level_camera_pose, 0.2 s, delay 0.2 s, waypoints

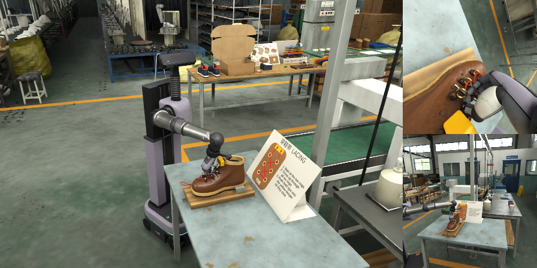R 53 837 1254, 33 86 38, -82 46 -34, 0, tips 14 32 91, 16 45 92, 5 36 62, -8 34 55. Base. Camera 968, 0 44 90, 100 1 0
R513709563533586538418546466000t500500500i500500500m500500500r500500500 B500500500

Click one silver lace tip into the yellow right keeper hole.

R513709563533587537418546466000t500503500i500496499
